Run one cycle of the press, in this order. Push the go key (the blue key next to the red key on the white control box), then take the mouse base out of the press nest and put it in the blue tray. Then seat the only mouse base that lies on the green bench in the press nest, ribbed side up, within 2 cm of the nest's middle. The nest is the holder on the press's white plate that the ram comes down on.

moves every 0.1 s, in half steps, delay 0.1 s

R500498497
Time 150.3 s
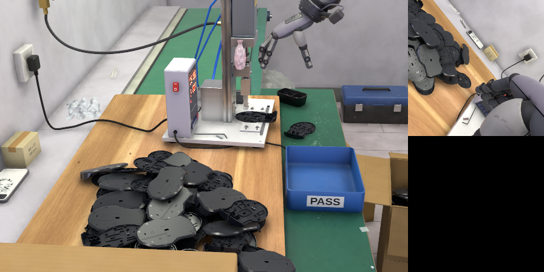C526 R541603545500600500401500512081t513490603i518589604m503590605r489590602e630550580

Rm500499500
Ri498500500m500484499r500491501
Ri496500500m500463488r500464495
Ri496500500m501453468r502447473
Ri497500500m502465463r502457456
Rm501485474r502481464
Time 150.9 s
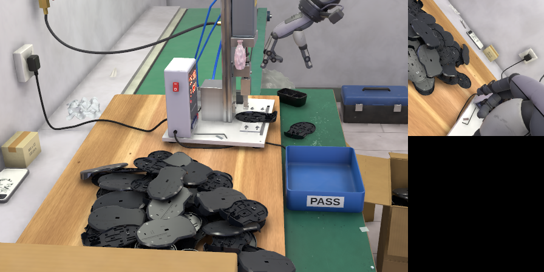C526 R541603545500600500401500512062t513490603i514589604m504540577r491536577e630550580

Rm501496489r501496482
Rm500499495r500499494
Rm500500496r500500495
Re505484486
R501500499r500501498e512460464
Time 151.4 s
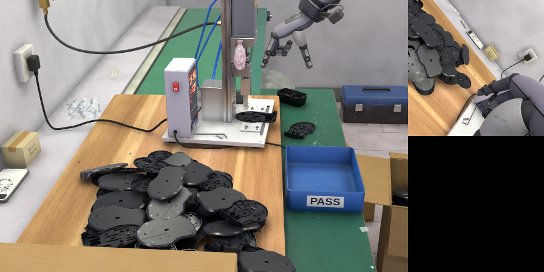C526 R541603545500600500401500512061t513489603i513589604m505537564r491533557e630550580

Re518440439
Re519436426
Re516440418
Re513448418
Re509456419
